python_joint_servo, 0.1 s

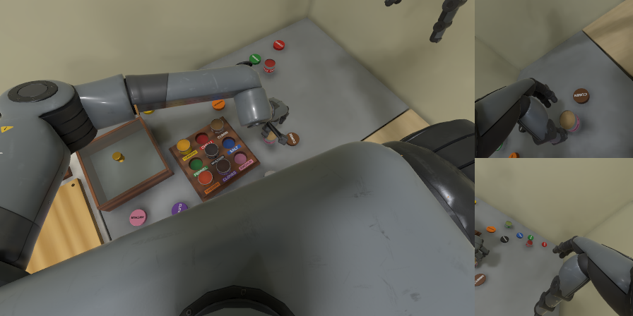R joints -21 53 61 133 79 -102 6, 338 -505 403, 0 0 -100, 100 0 0, 96, tips 17 -13 122, 29 106 123, 6 107 125, -13 40 67. L joints 75 8 -87 84 -130 46 -138, 360 -254 104, 0 1 -100, -47 88 1, 56, tips 17 -10 124, 27 -83 125, 6 -83 125, -13 -40 66. Torso joints 802. Base. Head -23 69. Camera 101 -24 670, 33 -14 -93, -39 -92 0
right.servo_j([-0.363, 0.921, 1.069, 2.328, 1.385, -1.774, 0.109])
right.gripper.move(0.096)
right.move_thumb(0.017, -0.013, 0.122)
right.move_index(0.029, 0.106, 0.123)
right.move_middle(0.006, 0.107, 0.125)
right.move_ring(-0.013, 0.040, 0.067)
left.servo_j([1.311, 0.146, -1.514, 1.460, -2.271, 0.809, -2.409])
left.gripper.move(0.056)
left.move_thumb(0.017, -0.010, 0.124)
left.move_index(0.027, -0.083, 0.125)
left.move_middle(0.006, -0.083, 0.125)
left.move_ring(-0.013, -0.040, 0.066)
torso.move(0.802)
base.move(0.000, 0.000, 0.000)
head.move(-0.401, 1.200)

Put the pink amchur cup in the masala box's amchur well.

right.servo_j([-0.363, 0.921, 1.069, 2.328, 1.386, -1.774, 0.109])
left.servo_j([1.293, 0.123, -1.529, 1.424, -2.295, 0.785, -2.407])
left.gripper.move(0.057)
